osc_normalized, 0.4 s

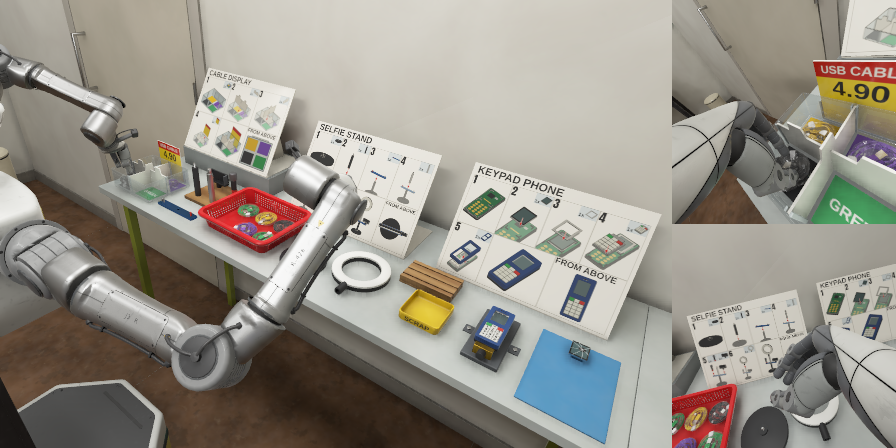R 533 -533 239, 31 64 -71, 90 -44 0, 16, tips 16 35 134, 26 67 135, 7 67 135, -11 43 71. L 534 277 51, 18 -10 -98, -50 -87 0, 11, tips 15 -31 134, 17 -70 135, 7 -47 80, -11 -44 71. Base. Camera -169 -1055 705, 70 48 -52, 59 -80 5

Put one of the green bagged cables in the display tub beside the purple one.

[-0.001, 0.001, 0.001, 0.000, 0.000, 0.000, 0.70, 0.000, 0.000, 0.000, 0.000, 0.000, 0.000, 0.000, 0.000, 0.000, 0.000, 0.000, 0.000, 0.000, -0.165, 0.374, -0.020, -0.043, 0.017, 0.58, -0.005, 0.042, -0.001, 0.004, -0.039, -0.004, 0.000, 0.000, 0.000, 0.000, 0.000, 0.000, 0.000, 0.000, 0.000]
